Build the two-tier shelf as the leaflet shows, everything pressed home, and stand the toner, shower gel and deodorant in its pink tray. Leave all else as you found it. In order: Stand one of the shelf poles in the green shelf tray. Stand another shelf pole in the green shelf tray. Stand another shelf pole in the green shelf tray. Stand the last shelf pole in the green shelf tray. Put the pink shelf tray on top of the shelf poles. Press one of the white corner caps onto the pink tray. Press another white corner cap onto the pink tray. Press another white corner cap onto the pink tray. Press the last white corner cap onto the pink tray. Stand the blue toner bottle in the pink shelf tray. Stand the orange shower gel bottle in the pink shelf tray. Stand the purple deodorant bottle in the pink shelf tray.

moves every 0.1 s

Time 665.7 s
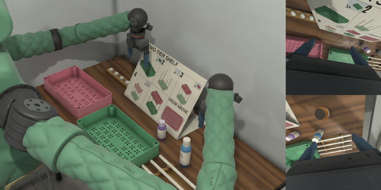C537 R564731507500600500561500420110e533692386 L495727628500600500561500421110e388722672

R498498500 L498499500
R499496500 L499497500
R499492500e503497505 L499493500e503495498
R499487500e503491505 L499487500e503489498
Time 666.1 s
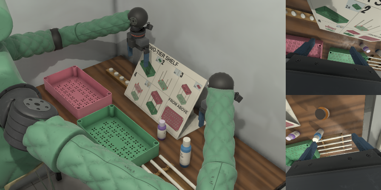C537 R565729507500600500561500420110e533691386 L495725628500600500561500421110e388721672

R498481500e503484505 L498481500e502482499
R498475500e503482506 L498476500e503480499
R498470500e503480506 L498471500e505477499
R499473500e503481506 L499473500e505478498
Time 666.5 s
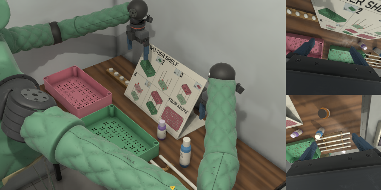C537 R564719507500600500561500420110e533682386 L495715628500600500561500421110e388712672

R499475500e503481506 L499475500e504478498
R499475500e503480506 L499475500e503477498
R498474500e503479506 L498474501e503477499
R498476500e503481506 L498476501e503479499
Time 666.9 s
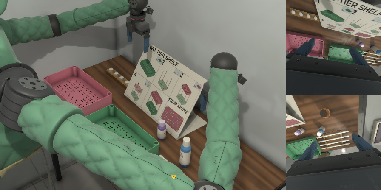C537 R564710507500600500561500420110e533673386 L495705628500600500561500421110e389703672

R498477500e503482506 L498478500e503480498
R499477500e503481506 L498478500e503479498
R499475500e503480506 L499475500e504477498
R498476500e503480506 L499476500e504478499
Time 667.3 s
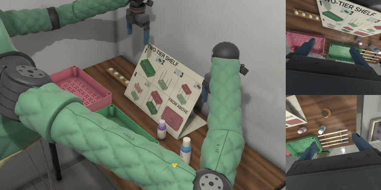C537 R565700507500600500561500420110e533663386 L495696628500600500561500421110e389693672

R498477500e503482506 L498477500e504480498
R498477500e503482506 L498478500e503480498
R499475501e503481506 L498476500e503478498
R498475500e503480506 L498476500e504477499
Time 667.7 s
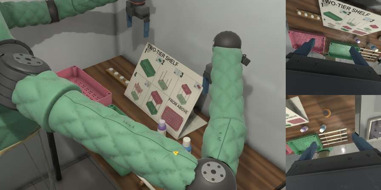C537 R565691507500600500561500420110e533654386 L495687628500600500561500421110e388684672

R498477500e503482506 L498477500e504479499
R498481500e503484506 L499481500e503482498
R499486501e503486506 L499487500e502485497
R499492500 L498493500
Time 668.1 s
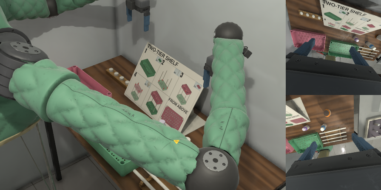C537 R565685507500600500561500420110e533646386 L495680628500600500561500421110e388676672

hold
hold
hold
L499497500
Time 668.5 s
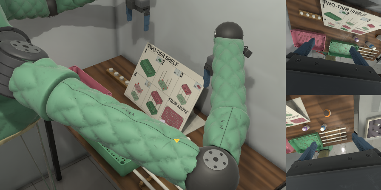C537 R565685507500600500561500420110e532645385 L495680628500600500561500421110e388675672

hold
B499498500
B496492500
B492484501
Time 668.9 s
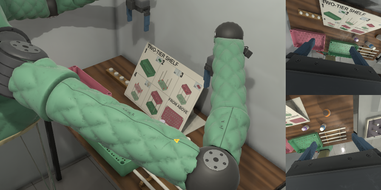C537 R565684505500600500561500420110e533645384 L495680626500600500561500421110e388675670

B488476502
B484469502
B480462502
B478457502
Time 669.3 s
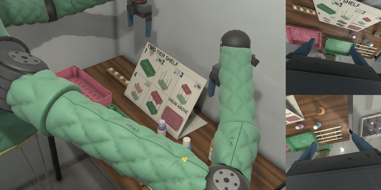C537 R567684491500600500561500421110e535645371 L497680611500600500561500421110e390675657

B476453503
B474449503
B472446503
L498499501 B471444503
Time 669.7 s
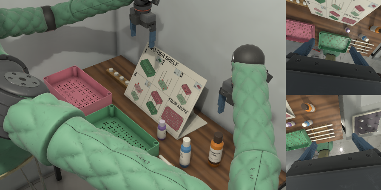C537 R572685469500600500562500421110e541645350 L501680589500600500562500421110e393675634

B472446502
B472446502
B474448503
R498498502 B476451503
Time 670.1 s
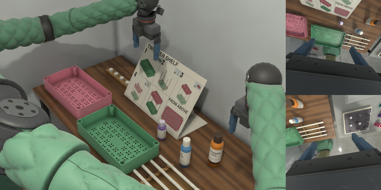C537 R576685447500600500562500422110e547645327 L504680566500600500563501422110e396675610

B479458502
B480463502
B484470501
B488476501
